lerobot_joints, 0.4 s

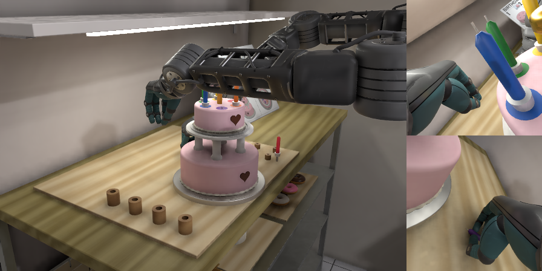R joints 89 41 -114 86 -122 39 -137, 650 -214 867, 2 -14 -99, 94 34 -3, 1, tips 18 34 107, 19 55 108, 6 44 74, -10 40 66. L joints 85 15 -89 55 116 -34 -36, 719 -49 1027, 17 -30 -94, -48 81 -34, 0, tips 14 -42 124, 21 -51 125, 4 -51 125, -13 -51 122. Torso joints 356. Base. Camera 597 780 1288, 3 -94 -34, -100 -3 0
{"right_j1.pos": 88.8, "right_j2.pos": 40.8, "right_j3.pos": -114.0, "right_j4.pos": 85.5, "right_j5.pos": -121.7, "right_j6.pos": 39.3, "right_j7.pos": -136.7, "right_grip.pos": 1, "right_thumb_x.pos": 17.7, "right_thumb_y.pos": 33.5, "right_thumb_z.pos": 107.0, "right_index_x.pos": 19.1, "right_index_y.pos": 55.3, "right_index_z.pos": 108.3, "right_middle_x.pos": 6.4, "right_middle_y.pos": 43.6, "right_middle_z.pos": 73.7, "right_ring_x.pos": -9.9, "right_ring_y.pos": 40.3, "right_ring_z.pos": 66.1, "left_j1.pos": 84.5, "left_j2.pos": 15.0, "left_j3.pos": -89.5, "left_j4.pos": 55.0, "left_j5.pos": 116.0, "left_j6.pos": -34.5, "left_j7.pos": -36.1, "left_grip.pos": 0, "left_thumb_x.pos": 14.1, "left_thumb_y.pos": -41.9, "left_thumb_z.pos": 123.8, "left_index_x.pos": 21.4, "left_index_y.pos": -51.5, "left_index_z.pos": 125.5, "left_middle_x.pos": 4.1, "left_middle_y.pos": -51.0, "left_middle_z.pos": 125.0, "left_ring_x.pos": -13.0, "left_ring_y.pos": -51.3, "left_ring_z.pos": 121.7, "t1.pos": 356.0, "forward.pos": 0.0, "left.pos": 0.0, "turn_left.pos": 0.0}

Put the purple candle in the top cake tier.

{"right_j1.pos": 89.0, "right_j2.pos": 41.1, "right_j3.pos": -114.1, "right_j4.pos": 86.0, "right_j5.pos": -121.6, "right_j6.pos": 39.6, "right_j7.pos": -136.8, "right_grip.pos": 0, "right_thumb_x.pos": 18.5, "right_thumb_y.pos": 39.1, "right_thumb_z.pos": 103.3, "right_index_x.pos": 19.8, "right_index_y.pos": 50.1, "right_index_z.pos": 104.3, "right_middle_x.pos": 6.4, "right_middle_y.pos": 43.6, "right_middle_z.pos": 70.7, "right_ring_x.pos": -9.9, "right_ring_y.pos": 40.3, "right_ring_z.pos": 63.1, "left_j1.pos": 84.5, "left_j2.pos": 15.1, "left_j3.pos": -89.5, "left_j4.pos": 55.1, "left_j5.pos": 116.0, "left_j6.pos": -34.5, "left_j7.pos": -36.0, "left_grip.pos": 0, "left_thumb_x.pos": 14.3, "left_thumb_y.pos": -44.2, "left_thumb_z.pos": 123.0, "left_index_x.pos": 21.5, "left_index_y.pos": -48.5, "left_index_z.pos": 124.5, "left_middle_x.pos": 4.1, "left_middle_y.pos": -50.5, "left_middle_z.pos": 124.8, "left_ring_x.pos": -13.0, "left_ring_y.pos": -51.3, "left_ring_z.pos": 121.7, "t1.pos": 355.8, "forward.pos": 0.0, "left.pos": 0.0, "turn_left.pos": 0.0}
